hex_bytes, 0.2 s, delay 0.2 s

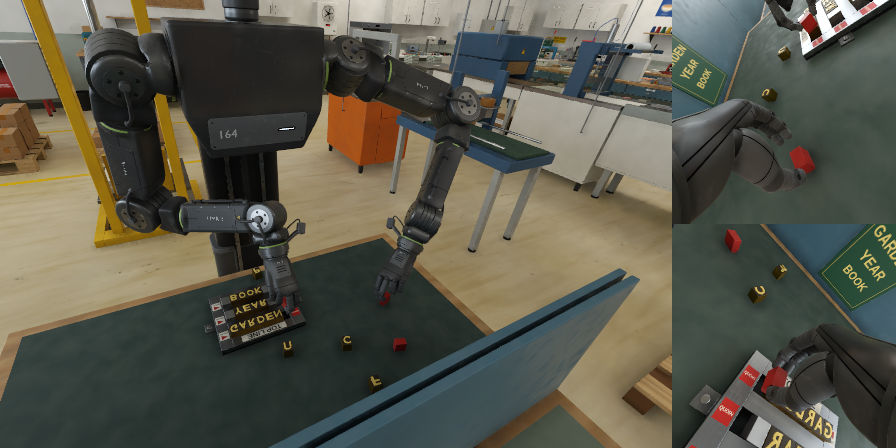R -82 552 521, -6 99 11, 46 13 -88, 19, tips 12 23 104, 21 53 105, 6 55 105, -9 36 47, -18 35 42. L 157 568 585, -1 100 0, 62 0 78, 38, tips 13 -14 104, 20 -64 105, 5 -65 106, -8 -33 55, -18 -33 50. Base. Camera 1474, 3 54 84, 100 -5 0

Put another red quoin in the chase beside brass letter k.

80780B83A7B881293CF218008008008008008008008008008008008008008008007FC8078957FE7E888EA8A7FE7C180080084180080084B801800800800800800800800800800
